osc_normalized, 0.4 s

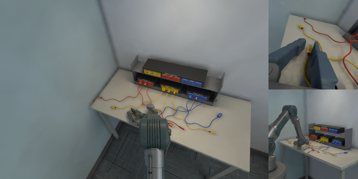R 610 373 23, 39 86 -33, 91 -42 1, 24. Base. Camera 151 27 945, 54 34 -77, 38 -91 -13

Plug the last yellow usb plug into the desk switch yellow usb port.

[-0.003, 0.003, -0.029, 0.000, 0.000, 0.000, 0.46, 0.000, 0.000, 0.000]
